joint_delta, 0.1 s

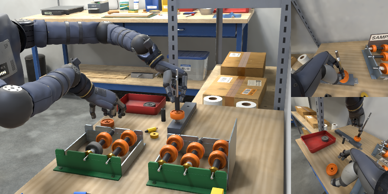R joints 79 31 -94 122 41 -59 93, 439 56 53, -12 39 -91, 95 30 0, 74, tips 15 2 124, 24 91 126, 6 91 125, -10 40 66, -22 39 60. L joints 84 33 -87 88 53 -55 87, 682 73 111, 13 -44 -89, -97 -23 -2, 4, tips 15 -31 124, 16 -56 126, 6 -45 63, -10 -43 56, -22 -42 51. Torso joints 624. Base. Camera 805 -1070 523, -19 92 -33, 98 18 -4

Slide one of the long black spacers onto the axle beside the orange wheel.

Rt500500500i500500500m500500500r500500500l500500500 L493499499499491504504496t501489497i502511496m500500500r500500500l501501500 B500500500
